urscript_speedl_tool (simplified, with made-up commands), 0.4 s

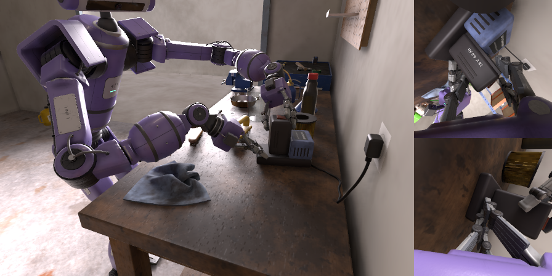R 166 383 729, 83 54 10, 54 -84 6, 0. L 227 296 771, -13 46 -88, 83 -44 -35, 67. Camera 424, -1 42 91, 100 2 0

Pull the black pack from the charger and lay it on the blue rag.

right: speedl(in_tool([0.000, 0.000, 0.000, 0.00, 0.00, 0.00]), a=5)
right: rq_move(254)
left: speedl(in_tool([-0.012, 0.008, -0.007, 0.01, 0.00, -0.01]), a=5)
left: rq_move(142)
